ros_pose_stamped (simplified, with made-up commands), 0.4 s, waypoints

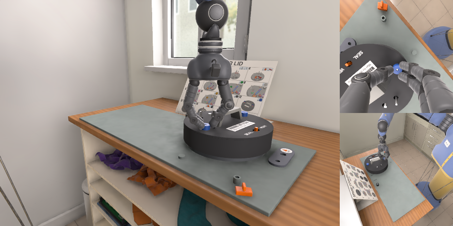R 695 -260 102, 0 1 -100, -87 49 0, 12, tips 0 -18 176, 15 16 177, -15 16 177. Base. Camera 362 -701 278, 43 86 -27, 89 -45 -1
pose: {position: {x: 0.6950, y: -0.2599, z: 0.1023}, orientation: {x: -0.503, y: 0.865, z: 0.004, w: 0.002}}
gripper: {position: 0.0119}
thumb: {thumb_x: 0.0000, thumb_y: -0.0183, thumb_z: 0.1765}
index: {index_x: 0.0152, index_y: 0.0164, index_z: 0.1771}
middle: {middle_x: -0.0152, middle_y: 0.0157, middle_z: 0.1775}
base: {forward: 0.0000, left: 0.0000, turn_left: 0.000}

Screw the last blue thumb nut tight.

pose: {position: {x: 0.6934, y: -0.2616, z: 0.1018}, orientation: {x: -0.124, y: 0.991, z: 0.040, w: -0.002}}
gripper: {position: 0.0000}
thumb: {thumb_x: 0.0000, thumb_y: -0.0081, thumb_z: 0.1726}
index: {index_x: 0.0152, index_y: 0.0113, index_z: 0.1755}
middle: {middle_x: -0.0152, middle_y: 0.0093, middle_z: 0.1752}
base: {forward: 0.0001, left: 0.0001, turn_left: 0.000}
